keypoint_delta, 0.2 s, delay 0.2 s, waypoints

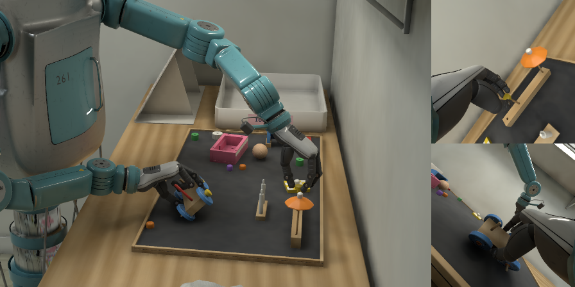R -49 740 1532, 69 72 10, 71 -70 10, 26, tips 15 20 124, 15 77 125, 6 45 63. L 197 688 1491, 0 100 0, -92 0 38, 15, tips 15 -31 124, 24 -62 125, 7 -61 126. Base. Camera 791, 0 37 93, 100 -1 0

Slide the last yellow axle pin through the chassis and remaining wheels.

R500503500510489500489511498t502517497i502479495m500500500 L499500500507500498498500502t500501500i500508500m500501499 B500500500
